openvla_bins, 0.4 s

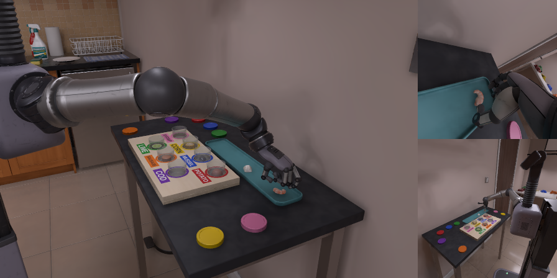R 185 123 847, 1 92 40, 81 22 -54, 26, tips 13 12 91, 13 67 91, 5 37 63, -8 34 56. Base. Camera 1336, -2 -92 -40

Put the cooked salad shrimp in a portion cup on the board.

127 133 130 128 126 127 84 128 128 128 128 128 128 128 128 128 128 128 128 128 128 128
